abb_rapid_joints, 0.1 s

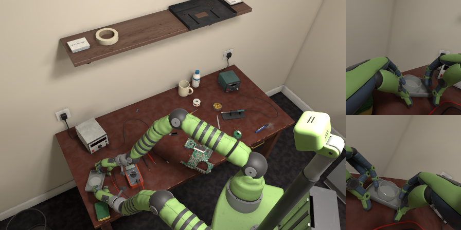R joints 14 70 7 81 0 -25 -31, 824 -216 799, 29 7 -95, 95 9 30, 40, tips 15 9 146, 23 64 144, 6 65 143. L joints -30 94 -26 70 9 -44 53, 808 -127 795, 44 -63 -64, -90 -33 -30, 23, tips 14 -11 146, 15 -66 144, 6 -32 81. Torso joints 578. Camera 308 523 2363, 12 -63 -77, -97 -25 5
T_ROB_R: MoveAbsJ [14.2,70.3,7.5,80.9,0.1,-25.2,-30.5], vmax, fine, tool0;
T_ROB_R: g_MoveTo 40.2;
T_ROB_R: Set_thumb [14.6,9.3,146.1];
T_ROB_R: Set_index [23.2,64.4,143.9];
T_ROB_R: Set_middle [6.5,64.6,143.4];
T_ROB_L: MoveAbsJ [-29.5,94.1,-25.7,69.7,9.4,-43.7,53.0], vmax, fine, tool0;
T_ROB_L: g_MoveTo 22.9;
T_ROB_L: Set_thumb [14.5,-11.0,146.2];
T_ROB_L: Set_index [15.2,-66.1,144.0];
T_ROB_L: Set_middle [5.9,-31.6,81.0];
Set_torso [578.1];

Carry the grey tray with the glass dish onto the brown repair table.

T_ROB_R: MoveAbsJ [13.8,64.0,7.2,86.1,1.3,-24.1,-30.5], vmax, fine, tool0;
T_ROB_R: g_MoveTo 46.3;
T_ROB_R: Set_thumb [14.6,10.3,146.1];
T_ROB_R: Set_index [23.2,71.2,143.8];
T_ROB_R: Set_middle [6.4,71.4,143.5];
T_ROB_L: MoveAbsJ [-32.2,87.1,-26.4,79.1,7.7,-45.3,54.7], vmax, fine, tool0;
T_ROB_L: g_MoveTo 26.2;
T_ROB_L: Set_thumb [15.5,-9.0,145.2];
T_ROB_L: Set_index [15.3,-70.5,144.0];
T_ROB_L: Set_middle [6.4,-33.5,81.8];
